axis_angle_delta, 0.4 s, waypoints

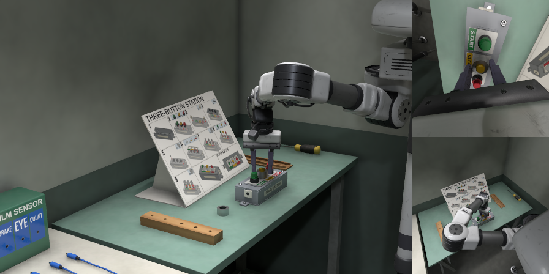R 595 55 80, -1 0 -100, 92 39 -1, 39. Camera -208 1552 675, 54 -80 -28, -83 -56 -1

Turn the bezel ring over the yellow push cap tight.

position: 0.0 0.0 0.0; rotation: 0.00 0.00 1.00 1.0; gripper: 2.4
